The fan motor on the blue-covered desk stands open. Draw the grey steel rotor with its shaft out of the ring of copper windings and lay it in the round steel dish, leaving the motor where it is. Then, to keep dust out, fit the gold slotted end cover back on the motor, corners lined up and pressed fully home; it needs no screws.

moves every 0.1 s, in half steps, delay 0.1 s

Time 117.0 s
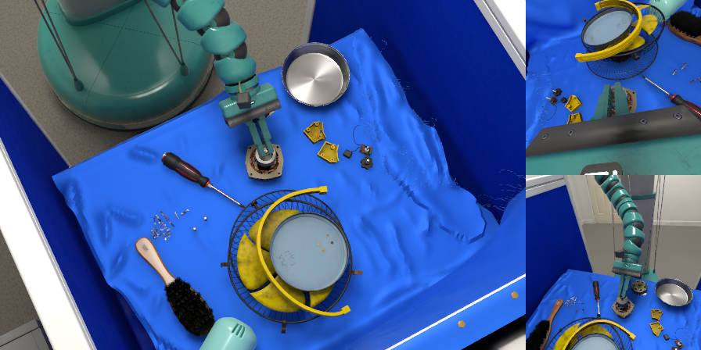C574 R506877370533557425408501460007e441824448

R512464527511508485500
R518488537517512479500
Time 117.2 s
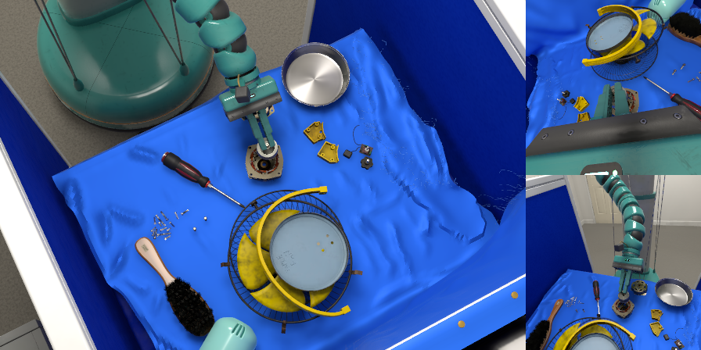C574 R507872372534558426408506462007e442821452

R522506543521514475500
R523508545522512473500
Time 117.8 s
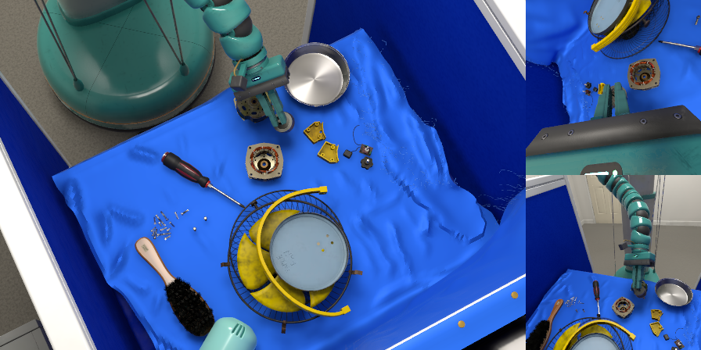C574 R513874384541565435409536479007e443819458

R523506545522512471500
R523508545522512473500
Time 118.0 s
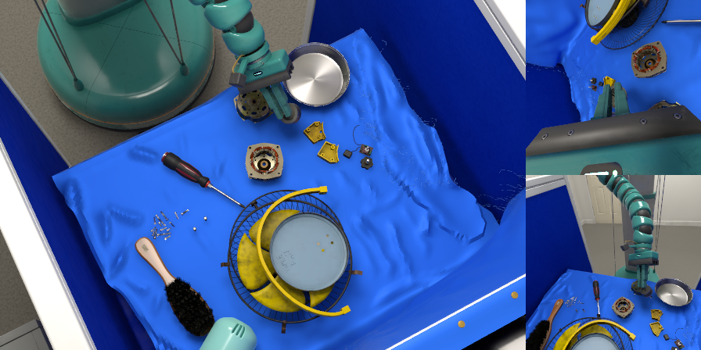C574 R516875390545566440414550489007e443819459

R521512547524514473500e499496512
R521512547524514473500
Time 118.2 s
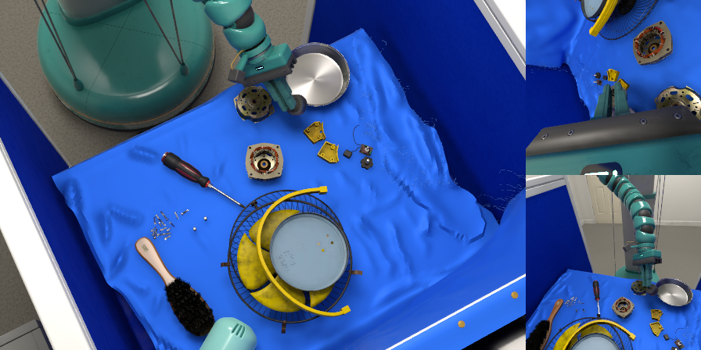C574 R519876394549566443419558497007e443819461

R523514547524512473500
R524514543524512473500
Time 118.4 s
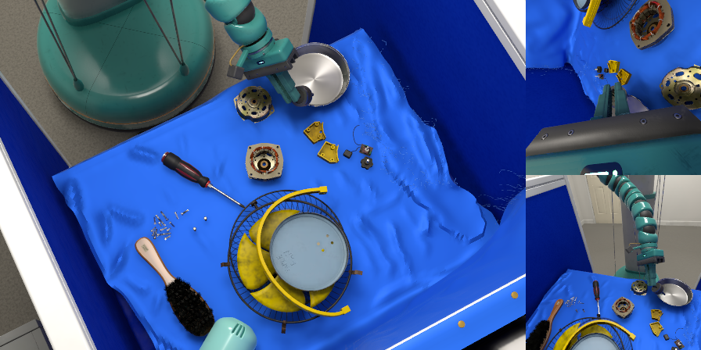C574 R521878399552566446425566507007e442819463

R524516543524512473500
R524516543524512471500
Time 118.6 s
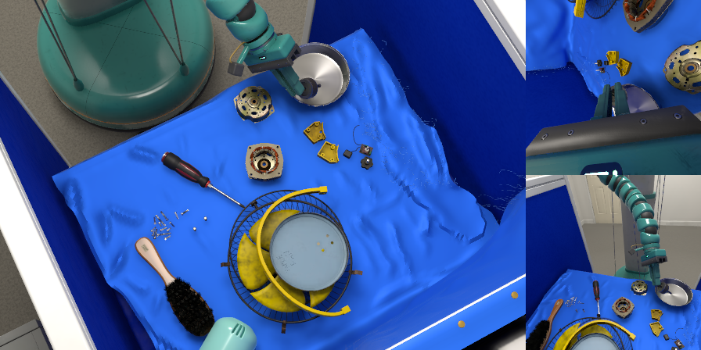C574 R523880404556565449432571516007e442820464

R523514545522512471500
R521514545522512473500
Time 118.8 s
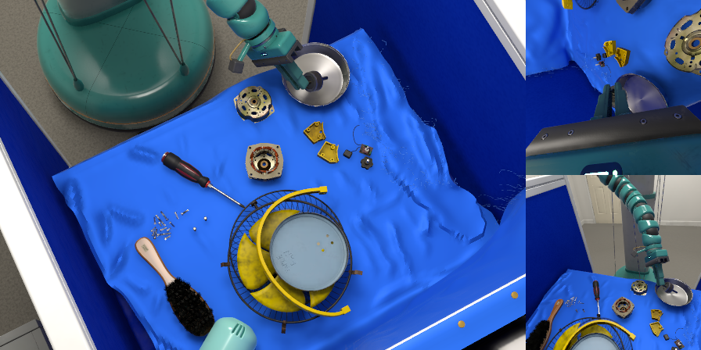C574 R526881408561563452440576526007e441821465

R518514537519510479500
R516510529515508483500
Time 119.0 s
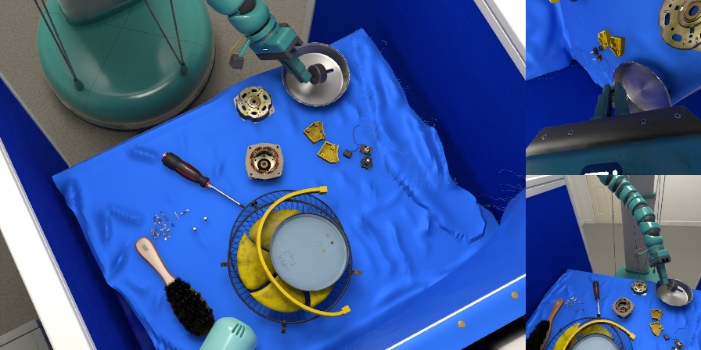C574 R528883413564562454449579534007e440823466

R509504517
hold
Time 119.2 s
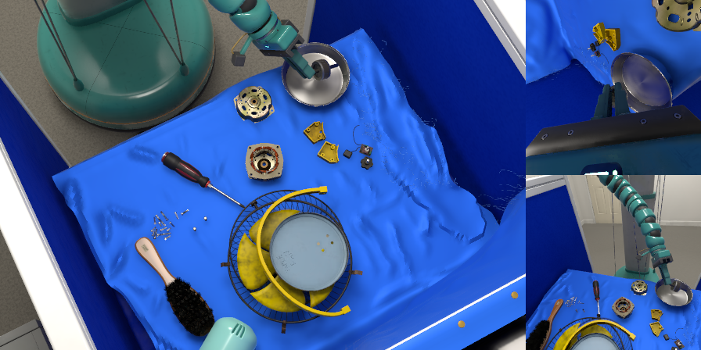C574 R529884415566560455454580539007e440825466

R498500504
hold
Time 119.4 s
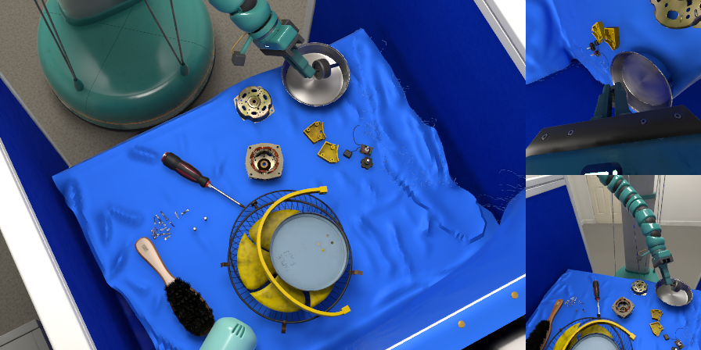C574 R529884415566560455454580539007e440825466

hold
hold
R500514504
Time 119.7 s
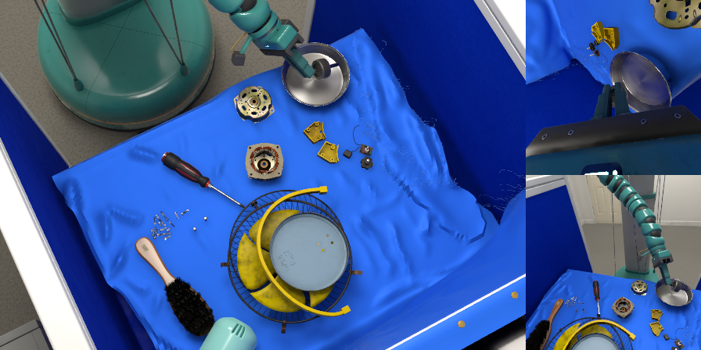C574 R529884415566560455454580539007e440825466

R500530504
R500540504
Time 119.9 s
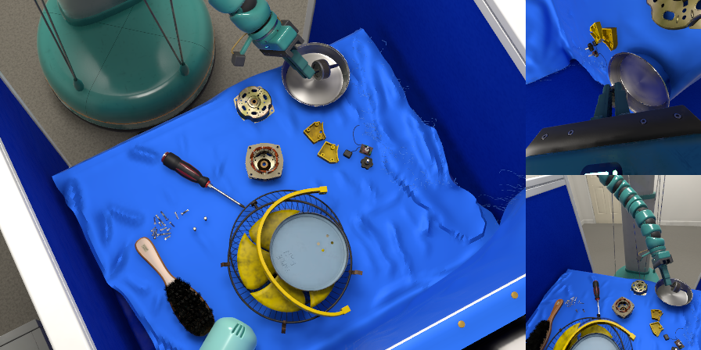C574 R529886415566560455454580539007e440826466

R500542502
R500530498500500498500
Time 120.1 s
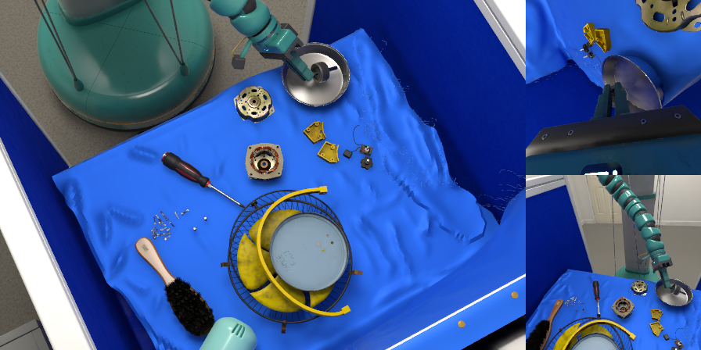C574 R529891416566560455454580539007e439829464

R498518500
hold
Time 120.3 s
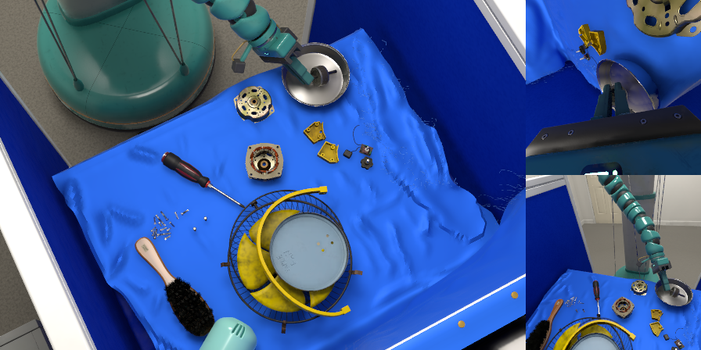C574 R529894415567560455454580539007e439831462

R500502502500500500513
hold
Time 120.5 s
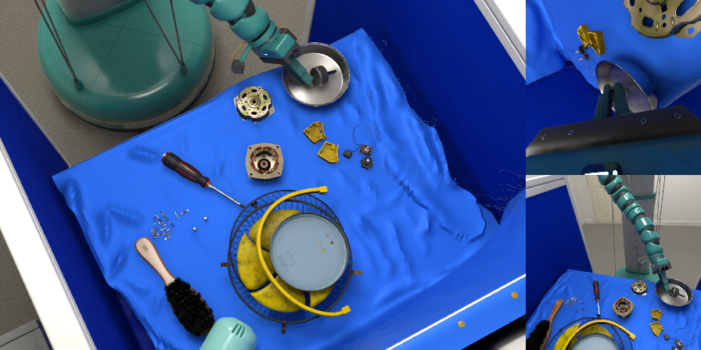C574 R529894415567560456455580539007e439832461

hold
hold
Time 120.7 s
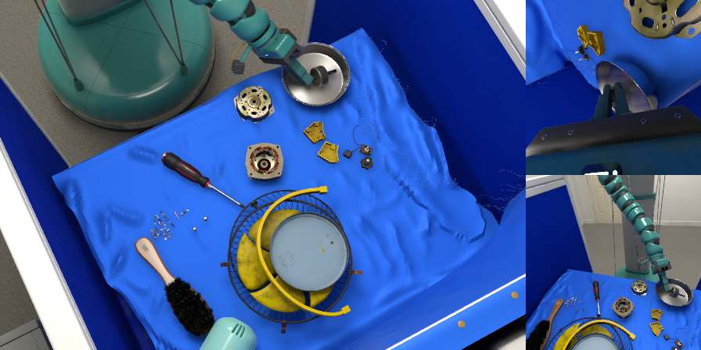C574 R529895415567560456455580539013e439832461

hold
hold
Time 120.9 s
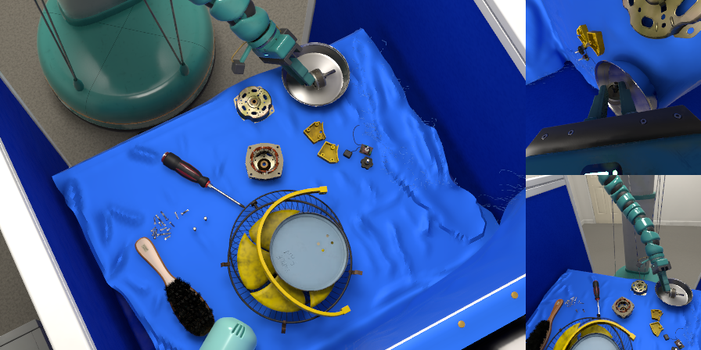C574 R529895415567560456455580539020e439832461

hold
hold
